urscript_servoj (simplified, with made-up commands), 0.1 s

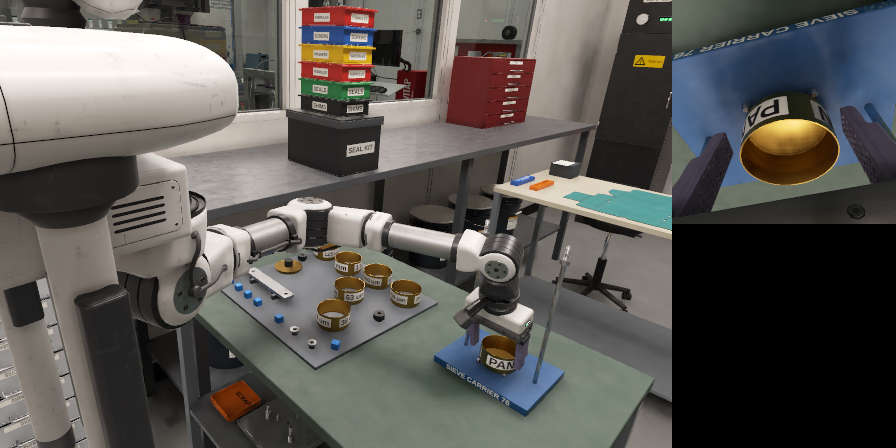R joints -18 85 89 95 109 87 108, 767 -267 900, 25 -2 -97, 8 100 0, 85. Torso joints 665. Base. Camera 8 -515 1440, 69 62 -37, 68 -73 4
servoj([-0.3200, 1.4762, 1.5564, 1.6516, 1.9042, 1.5103, 1.8901])
rq_move(59)
set_torso([0.665])
set_base([0.000, 0.000, 0.0000])

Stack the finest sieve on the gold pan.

servoj([-0.3645, 1.4872, 1.5323, 1.7934, 1.8891, 1.5677, 1.8048])
